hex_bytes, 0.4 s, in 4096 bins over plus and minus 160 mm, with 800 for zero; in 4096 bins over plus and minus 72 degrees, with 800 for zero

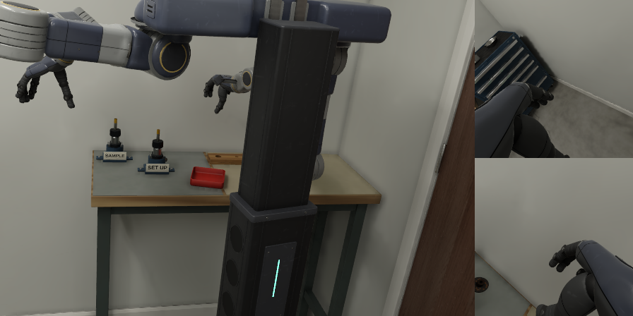R -29 450 1622, -28 88 38, -45 -47 76, 60, tips 15 10 125, 24 84 126, 7 84 125, -10 40 66, -21 39 60. L -434 390 1254, 4 99 14, 97 0 -25, 96, tips 15 12 123, 21 -106 124, 4 -106 125, -13 -107 122, -28 -104 102. Base. Camera 704, 4 37 93, 99 -11 0

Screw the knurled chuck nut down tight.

done
